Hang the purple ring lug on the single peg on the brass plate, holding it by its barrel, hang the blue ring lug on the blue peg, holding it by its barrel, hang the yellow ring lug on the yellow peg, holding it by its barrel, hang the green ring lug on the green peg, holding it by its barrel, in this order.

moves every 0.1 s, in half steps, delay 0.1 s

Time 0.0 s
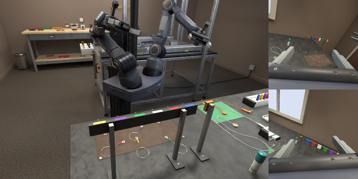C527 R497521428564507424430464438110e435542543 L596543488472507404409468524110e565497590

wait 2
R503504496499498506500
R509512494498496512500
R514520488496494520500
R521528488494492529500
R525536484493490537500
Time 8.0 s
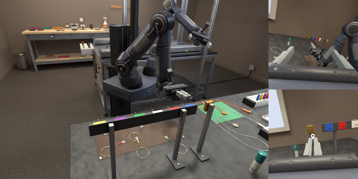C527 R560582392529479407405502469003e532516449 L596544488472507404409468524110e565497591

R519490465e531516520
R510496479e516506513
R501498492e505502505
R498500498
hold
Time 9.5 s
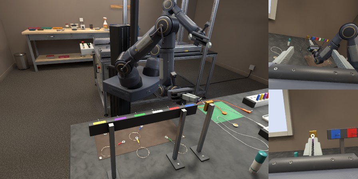C527 R564579384533472410406500466003e539519451 L596544488472507404409468524110e565497591

R502502490
R501504492
R500506492
R501506492
R501504492
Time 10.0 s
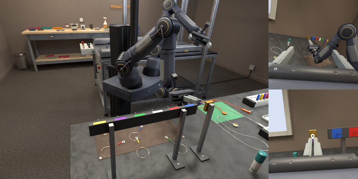C527 R565581381533472410406500466003e540521450 L596544488472507404409468524110e565497591

R501502494
R501500492
R502500490
R502500490
R501500494
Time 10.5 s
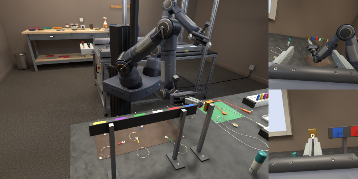C527 R566582379533472410406500466003e540522449 L596544488472507404409468524110e565497591

hold
R498498500
hold
hold
R498500500500500500517
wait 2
R498498502
hold
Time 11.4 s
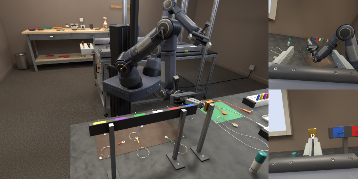C527 R566582378533472410406500466003e540522449 L596544488472507404409468524110e565497591

hold
hold
hold
R497498504
R488500518
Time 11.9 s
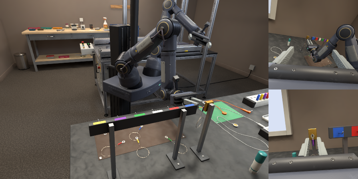C527 R566582378533472410406500466020e540522449 L596544488472507404409468524110e565497591

R477502534503500496500
R461508546514498482500
R448514547527496464500
R442520540539498446500
R444522528547500434500
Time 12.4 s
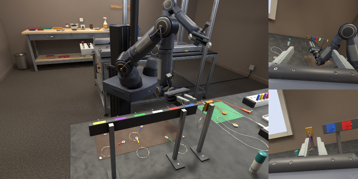C527 R559584387531477408408515465020e537519449 L596544488472507404409468524110e565497591

R447524521553504426500
R452524515551508426500
R453524513549514424500
R455524510545518425500
R455524510543522425500
